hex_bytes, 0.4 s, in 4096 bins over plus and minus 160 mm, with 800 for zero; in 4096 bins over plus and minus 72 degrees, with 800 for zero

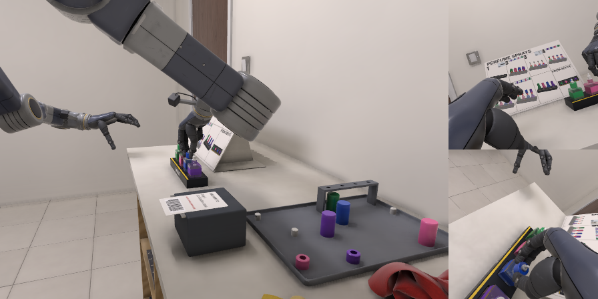R -103 232 896, -1 100 0, -56 0 83, 13, tips 15 33 123, 23 59 124, 6 63 125, -10 42 57, -22 41 51. L -364 220 1110, 73 66 -15, -67 66 -33, 96, tips 15 12 123, 21 -106 124, 4 -106 125, -13 -107 122, -28 -104 102. Base. Camera 1149, 0 24 97, 100 -1 0

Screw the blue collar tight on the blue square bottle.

8068157F98027FEC7BFF5800800800800800800800800800800800800800800800800800800800800800000800800800800800800800800800800800800800800800800800800
